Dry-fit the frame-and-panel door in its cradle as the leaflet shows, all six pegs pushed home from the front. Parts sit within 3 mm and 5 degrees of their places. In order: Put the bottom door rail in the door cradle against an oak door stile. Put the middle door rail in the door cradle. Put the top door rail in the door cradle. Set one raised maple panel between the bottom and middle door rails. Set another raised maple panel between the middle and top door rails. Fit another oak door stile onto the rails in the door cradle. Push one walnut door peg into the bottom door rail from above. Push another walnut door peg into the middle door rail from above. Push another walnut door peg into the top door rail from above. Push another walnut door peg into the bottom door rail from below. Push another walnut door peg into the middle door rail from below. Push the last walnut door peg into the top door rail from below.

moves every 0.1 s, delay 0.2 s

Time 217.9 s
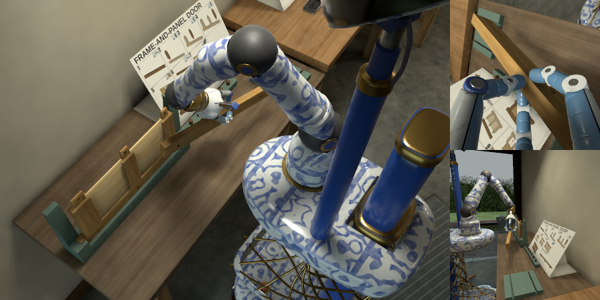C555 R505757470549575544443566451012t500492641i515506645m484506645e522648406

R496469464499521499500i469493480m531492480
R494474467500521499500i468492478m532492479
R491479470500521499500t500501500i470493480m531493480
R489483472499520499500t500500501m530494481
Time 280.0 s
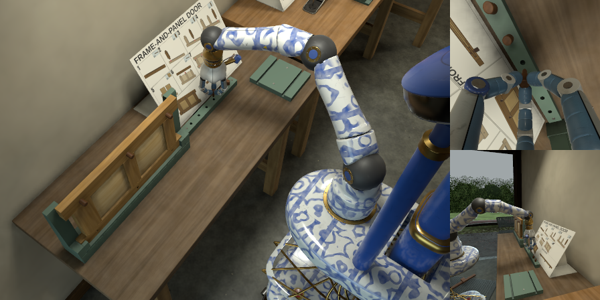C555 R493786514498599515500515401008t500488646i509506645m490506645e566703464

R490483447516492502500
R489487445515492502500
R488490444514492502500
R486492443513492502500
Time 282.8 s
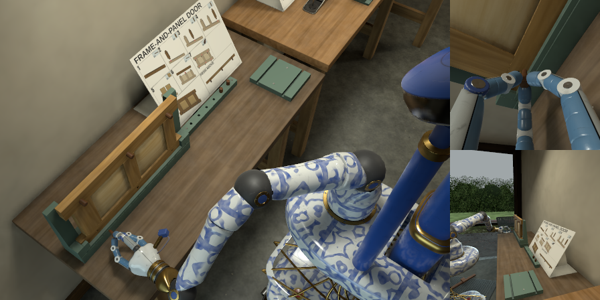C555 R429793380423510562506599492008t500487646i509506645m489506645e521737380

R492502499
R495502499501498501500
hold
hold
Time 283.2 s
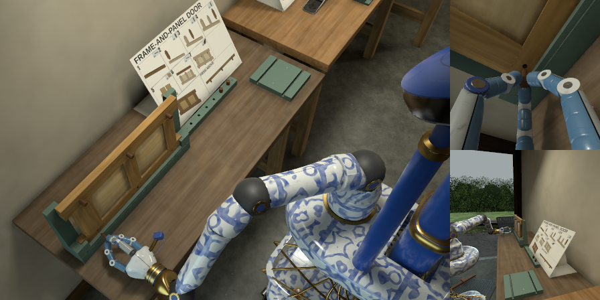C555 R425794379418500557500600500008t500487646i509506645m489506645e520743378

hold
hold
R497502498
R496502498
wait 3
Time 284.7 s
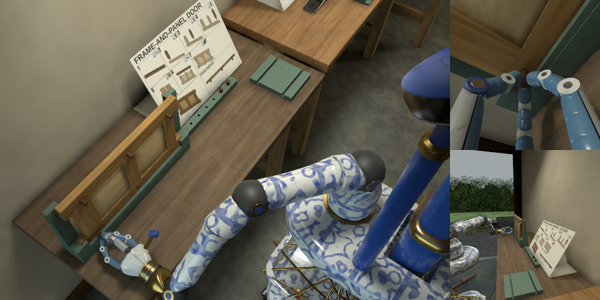C555 R421794382419499559499600501008t500487646i509506645m489506645e519747378

R489502503
R491501501
R494502499
R496502498
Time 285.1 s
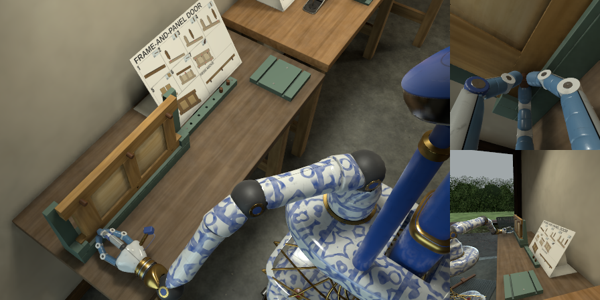C555 R418794384419499559499600501008t500488646i509506645m489506645e519749379

Rt499520488i479486484m522485483
hold
Rt500515491i483489489m517488488
Rt500505498i494496497m506496497
Rt500499500i501500500m499500500
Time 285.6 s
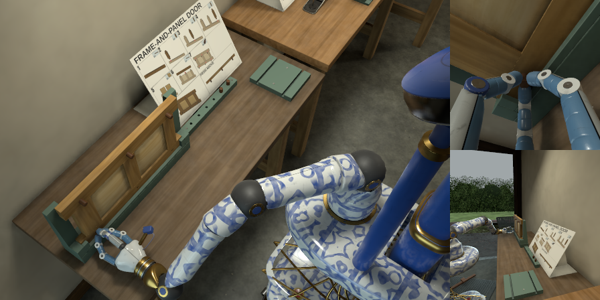C555 R417794384419499558499600501008t500487646i509506645m489506645e519749379

Rt500499500i501501500m499501500
Rt500498500i501501500m499501500
Rt500498500i502501500m498501500
Rt500495500i506503500m495503500
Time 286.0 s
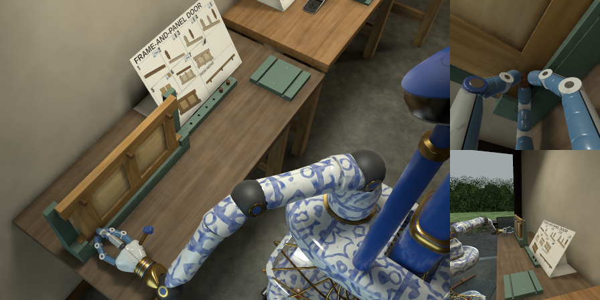C555 R417794384419499558499600501012t500485646i511507646m488506645e519749379

Rt500494500i508505500m493505501
Ri509506500m492506501
Ri508506501m492506502
Ri507505502m493506502
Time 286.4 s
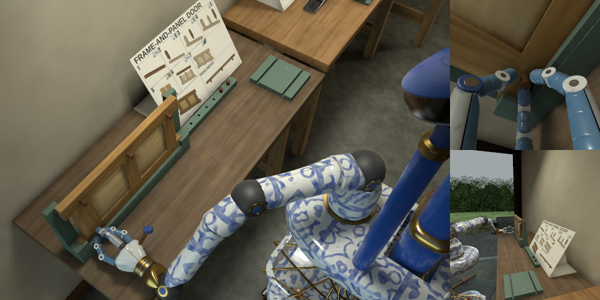C555 R417794384419499558499600501023t500479646i516509645m484508645e519749379

R496503498i506505503m493506503
R496503498i505505503m494507503
R496503498i504505503
R496503498i504505502
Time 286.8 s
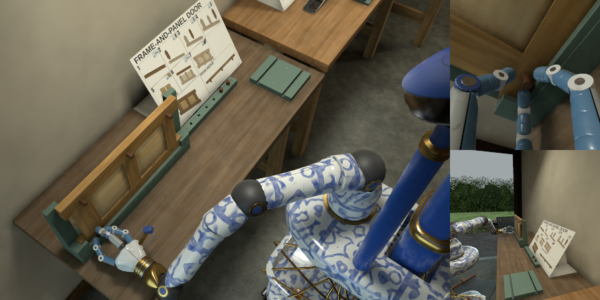C555 R418793384419499558499600501028t500478646i520510646m481509646e519748379

R496503499i503505502m495507502
R496503499i502505502m495507503
Rm496506503
hold
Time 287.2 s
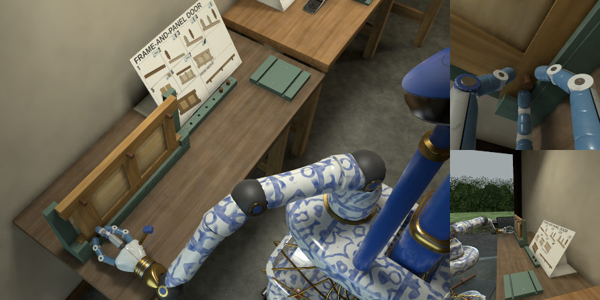C555 R418793384419499558499600501030t500478646i521511647m480511646e519748379

Ri501504501m497506502
hold
R497503498i500504501
R505503492m498506501
R513504487
R516502491496501495500i499501500
R514499501492502490500i499497499m502497499
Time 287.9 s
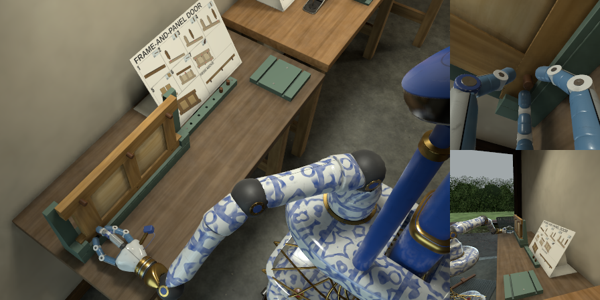C555 R420793382419499558499600501033t500478646i521514648m478514648e519746379

R517497514490503487500m503495499
R522497523489504485500i499497499
R527495532489505485500m502497499
R530494538489505486500
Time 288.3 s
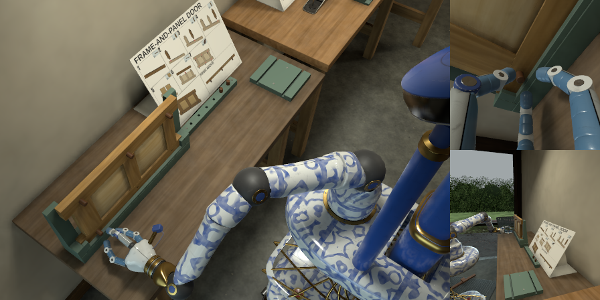C555 R428793385421517559513599490031t500478646i520512647m480513647e520731387

R532494542490505487500
R533494543491506488500
R533494543492506488500
R532494543492505488500
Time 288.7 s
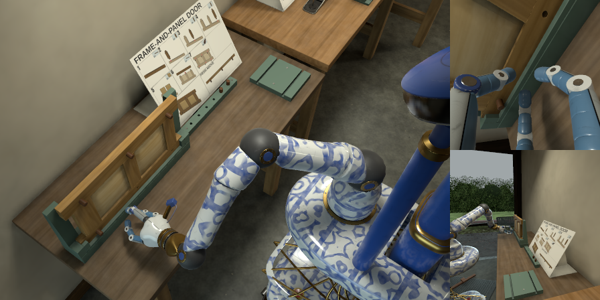C555 R440791399429538559529593476029t500478646i519511647m481511647e525716398

R532494543493505489500
R532495543493504490500
R532495544493504490500
R531495545493504490500
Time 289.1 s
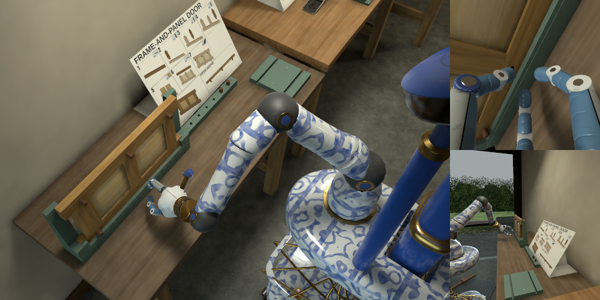C555 R456788420441556558542583463029t500478646i519511647m481511647e538698415

R530496544493504490500
R530497545493504490500
R529497546493503490500
R527497546493502490500e541484525
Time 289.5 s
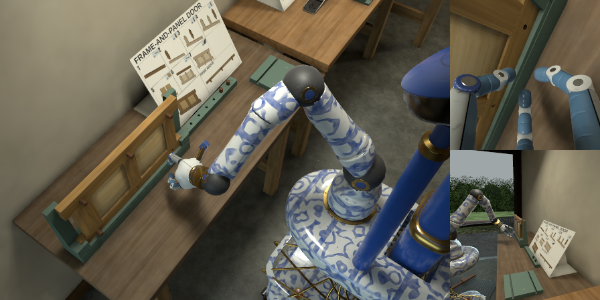C555 R470786439452569554550572453029t500478646i519511647m481511647e553687423

R526498547493502490500
R525500548493501490500
R523501548493501490500
R521501548493500490500
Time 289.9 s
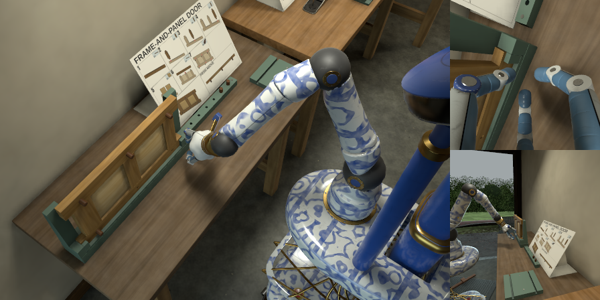C555 R482785460463580548558560444029t500478646i519511647m481511647e566682429

R519502549493500491500
R518503551493499491500
R516504552492498491500
R514505552492498491500
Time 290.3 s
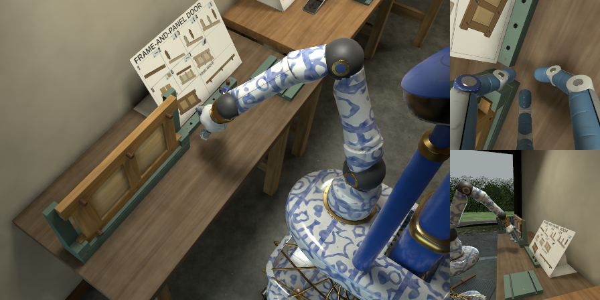C555 R491785481474588539565546439029t500478646i519511647m481511647e572683438

R512506552492497492500
R510507552491496491500
R508508553490495491500
R505509551489494491500
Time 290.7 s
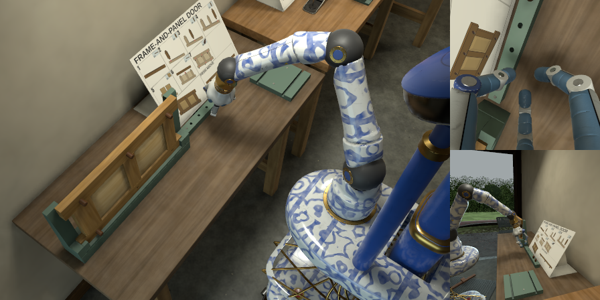C555 R497786504484595526572529437029t500478646i519511647m481511647e574692456

R504509542489493492500
R502509530489493493500
R501508517491495495500
R501507506493496496500
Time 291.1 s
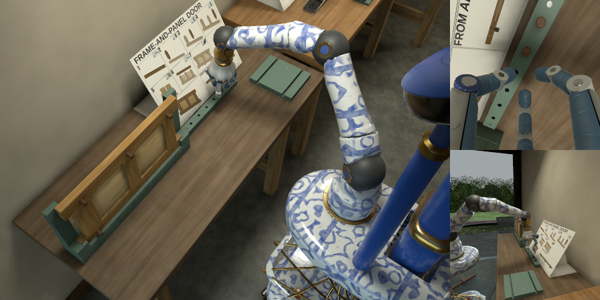C555 R499789523494599511579511440029t500478646i519511647m481511647e571705469

R501504499
R500502496
R500500496501500500500
R500500496
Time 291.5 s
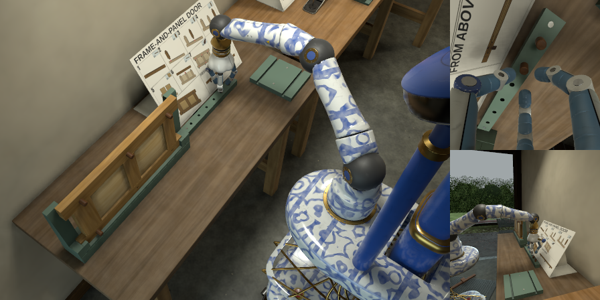C555 R500792528500600499583500444029t500478646i519511647m481511647e566716474

R500502496
R500507497
R500514498500499499500t500502500i497498500m502499500
R500516498t500504500i495497500m504498500
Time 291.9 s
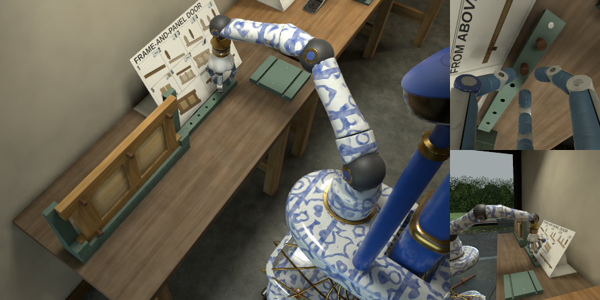C555 R500792528499600500583500444029t500478646i519511647m481511647e566716475

R500515496m504498500
R501509495t500504500i495497500m504497500
Rt500504501i495497500m504497500
Rt500504501i495497500m504497500
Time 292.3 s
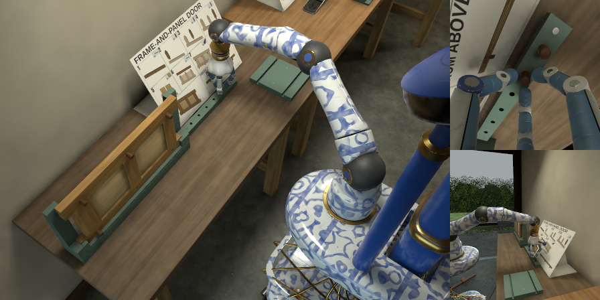C555 R499798529500600499583499444020t500482646i515509647m484509647e565719476

Rt500505500i495497500m505498500
Rt500506500i495497500m505498500
Rt500505497i493496496m506497496
Rt500512493i483490488m516490489
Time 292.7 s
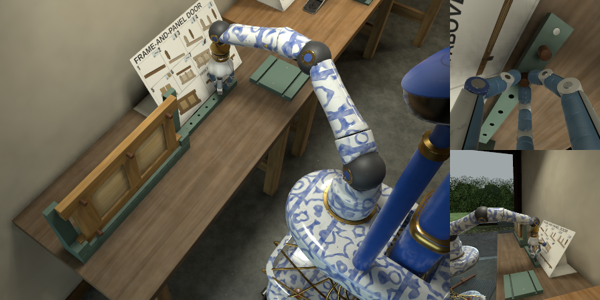C555 R500798529500600500583500444012t500486647i511506648m488507647e565719476

Rt500519488i475485480m524485481
Rt500521487i474485479m526485480
Rt500520488i475486481m525485481
R501501495
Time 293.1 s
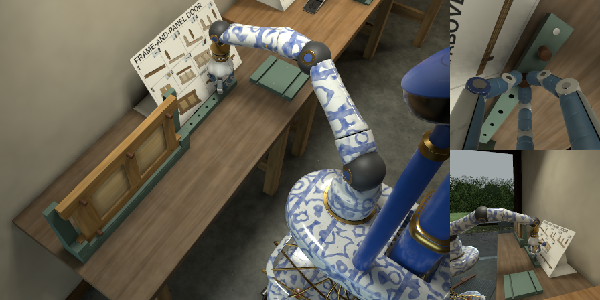C555 R500798529500600500583500444008t500488646i509505646m489506646e565719476

R502501495
hold
hold
hold
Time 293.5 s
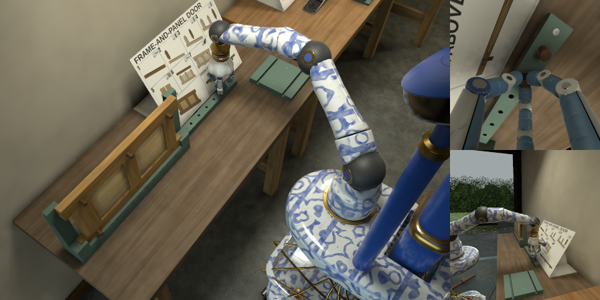C555 R500798529500600500583500444008t500488646i509505646m489507646e565719476

R501491495
R501482494
R500479493504501502500
R499482489508501504500
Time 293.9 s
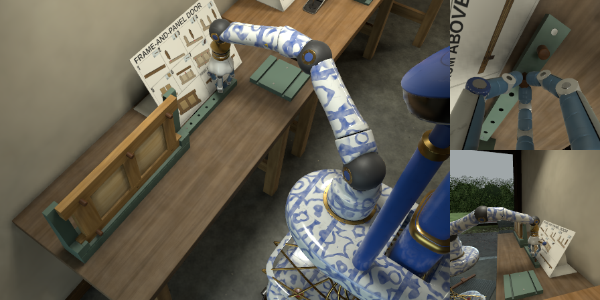C555 R500795529500600500583500444008t500488646i509505646m489506646e565718476

R496482477512501506500
R492479465515502508500
R490479453516503508500
R489481446515502509500
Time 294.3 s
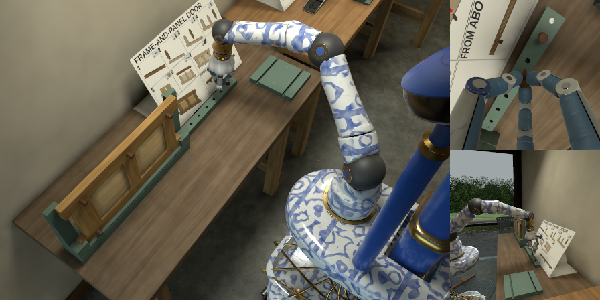C555 R499787524494599513581513443008t500488646i509505646m489506646e570707470

R488484442513501509500
R488486442512501508500
R487489442511501508500
R486493441511500509500
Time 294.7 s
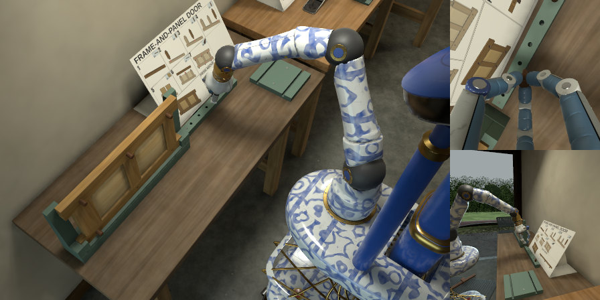C555 R493778500480591537576538447008t500488646i509505646m489506646e575686446

R485496441510499509500
R484499441509499510500
R483503442509499511500
R482506442509499511500e492501494
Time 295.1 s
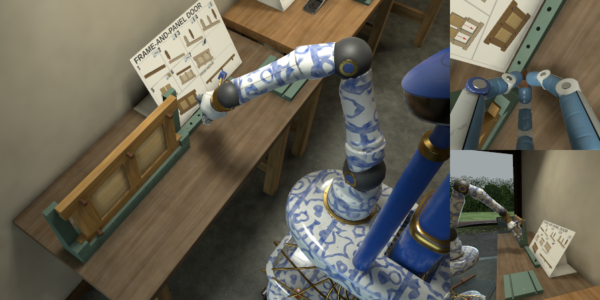C555 R487774477467580550569557455008t500488646i509505646m489506646e574679429

R481510443508498511500
R479514446508498513500
R476516447508497514500i475487481m525484481
R474518448508496515500
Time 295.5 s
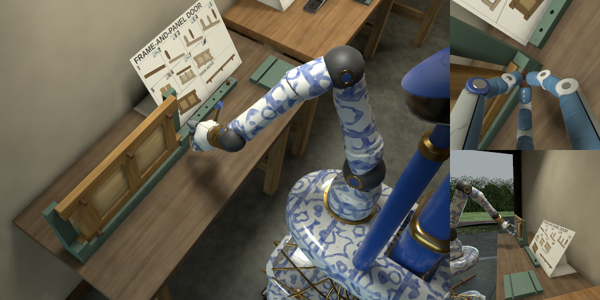C555 R479776454452566559559573466008t500488646i509505646m489506646e565681424

R472520451508495516500
R470521453508495517500
R469522456508495518500
R470522460508495519500
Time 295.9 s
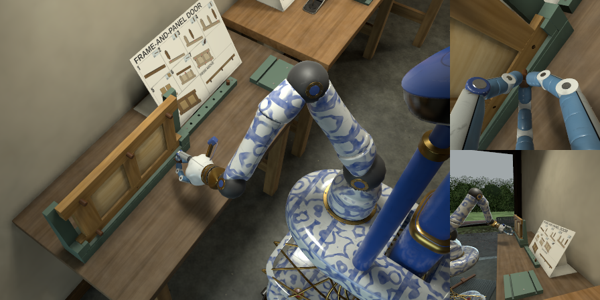C555 R468783433436546562543588478008t500488646i509506646m489506646e544693421

R472521466508495519500
R474519473508495518500
R477515481508495517500
R481511489508495516500
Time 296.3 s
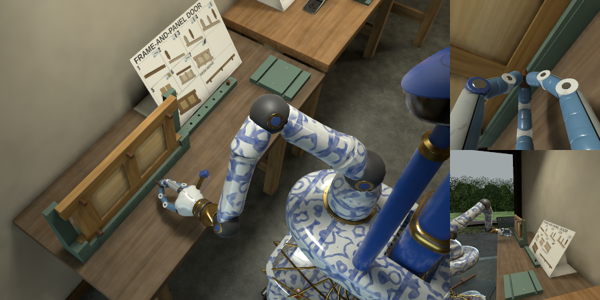C555 R457791418424522561520598490008t500488646i508506646m489506646e526713412

R487507495506496513500
R491504499505497509500
R495502500503498505500
R497501500
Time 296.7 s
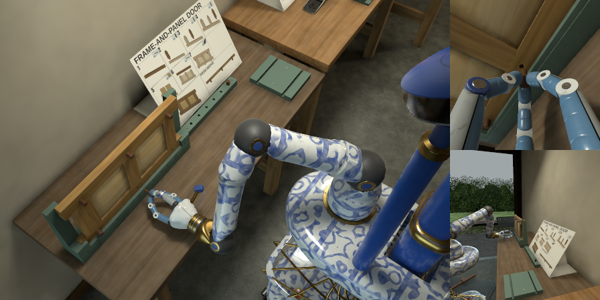C555 R451794415418502558502600499008t500488646i508506646m489506646e520724407

hold
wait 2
R499501499500500501500
R497501500501500501500
R492502501502500502500
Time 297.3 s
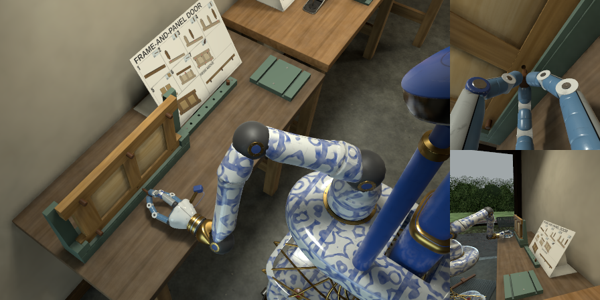C555 R451794415418500557500600500008t500488646i508506646m489506646e520725407

R490502502
R491502503
R492501503
R492501504
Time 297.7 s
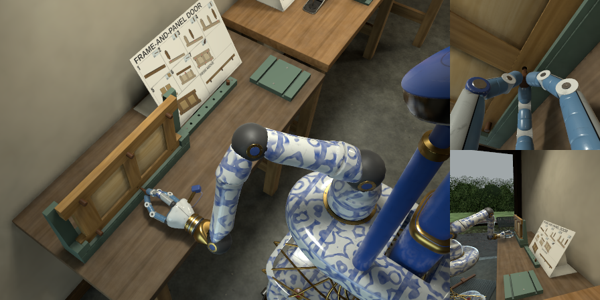C555 R448794417418497557498600502008t500488646i508506646m489506646e519727408

R491501504
R490501505
R490501505
R492501504
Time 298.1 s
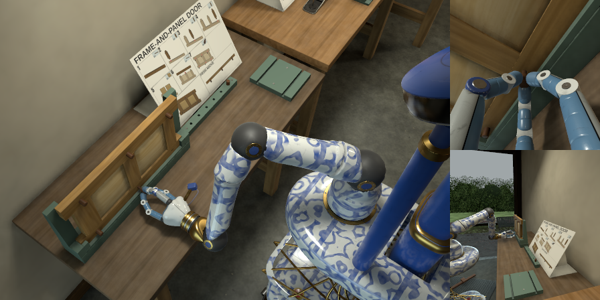C555 R446794418418497557498600502008t500488646i508506646m489506646e519727408

R494501502t499519489i476486482m525484481
hold
hold
Rt499515492i481490487m519487486
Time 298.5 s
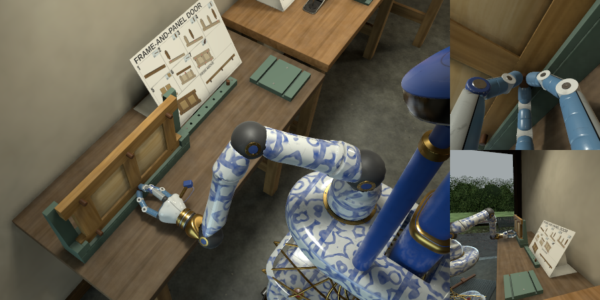C555 R443794420418497557498600502008t500488646i508506646m489506646e519727409

Rt500505497i493496496m507495496
Rt500499500i501500500m500501500
Rt500499500i501501500m499501500
Rt500498500i501501500m499501500
Rt500498500i502501500m498501500
Rt500494500i506503500m495503500
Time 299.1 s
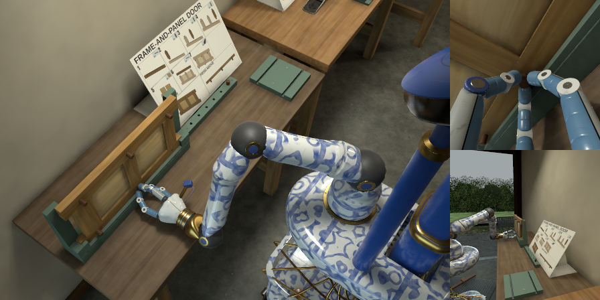C555 R443794420418497557498600502012t500486646i510507646m487507646e519727409

Rt500493500i508504500m493505500
Ri508504500m492505501
Ri507504500m492506501
Ri506504501m493506502
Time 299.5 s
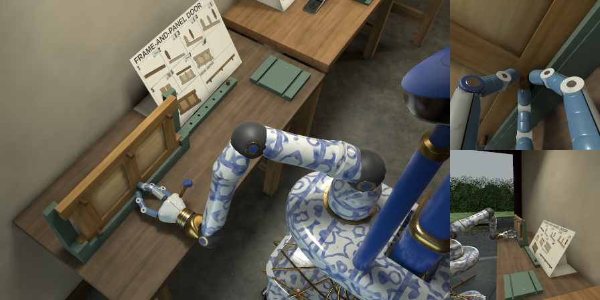C555 R442793421418497557498600502022t500479646i515508646m484508645e519727409

hold
R498502499i504504502m495506502
hold
R498501499i503504502m496506503
Rm496506503
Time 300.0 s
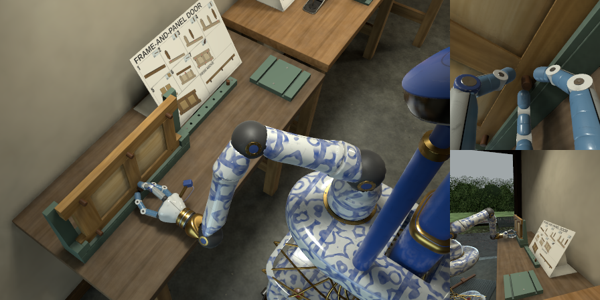C555 R443793420418497557498600502029t500478646i520510646m480510645e519727409

Ri502504502
Rm497506502
hold
Ri501503501m498506502
hold
R499502498i500503501
R507502493
R516502488500500499500m499505501
